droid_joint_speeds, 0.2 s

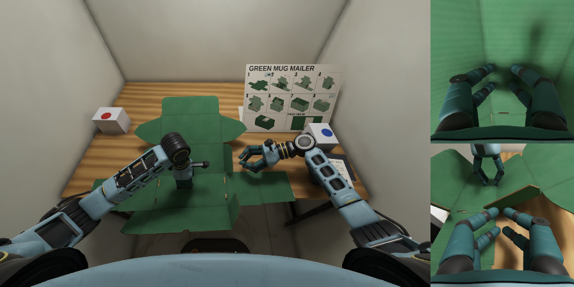R joints 11 34 -20 90 99 -77 6, 427 -112 841, -4 90 -43, 100 4 0, 6, tips 19 -13 130, 19 9 128, -19 7 129, -19 -11 129. L joints 24 29 -49 113 38 -105 58, 372 110 798, 0 0 -100, -100 -4 0, 26, tips 19 21 132, 19 -21 132, -19 -20 131, -19 20 131. Torso joints 695. Base. Head 0 54. Camera 121 -1 1386, 58 0 -81, 0 -100 0

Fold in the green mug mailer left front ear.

[-0.61, 0.52, 0.24, 1.26, -0.14, 0.24, 0.71, 0.74, 0.000, -0.048, 0.005, 0.000, 0.058, 0.006, 0.000, 0.068, 0.008, 0.000, -0.058, 0.008, -0.02, 0.20, 0.22, 0.45, 0.24, -0.23, 0.09, 0.88, 0.000, 0.000, 0.000, 0.000, 0.008, 0.001, 0.000, 0.006, 0.000, 0.000, -0.007, 0.000, 0.001, 0.000, 0.000, 0.00, 0.00, 0.00]
